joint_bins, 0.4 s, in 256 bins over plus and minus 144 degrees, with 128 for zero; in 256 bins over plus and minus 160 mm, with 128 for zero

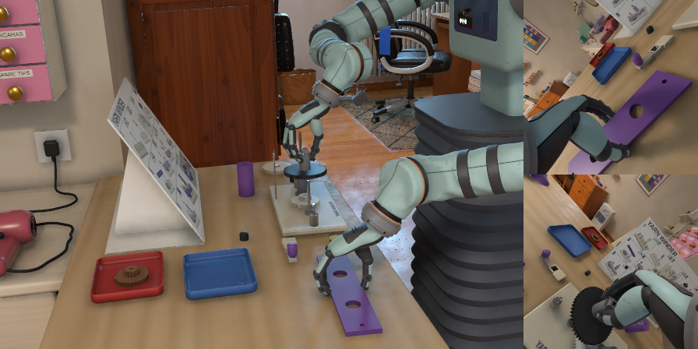R joints 65 20 -73 100 62 -111 125, 443 37 141, 0 0 -100, 100 0 0, 13, tips 13 24 104, 21 49 105, 5 51 105. L joints 14 57 -37 101 40 -53 59, 438 333 12, 0 0 -100, -100 5 0, 48, tips 13 -10 105, 20 -70 105, 5 -70 105. Torso joints 311. Base. Camera 667 1201 529, -11 -94 -34, -99 14 -6

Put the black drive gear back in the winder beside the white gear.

128 128 127 128 127 129 129 1 128 128 128 128 128 128 128 128 128 128 128 128 128 128 128 128 105 128 128 128 128 128 128 128 128 128 128 128 128 128
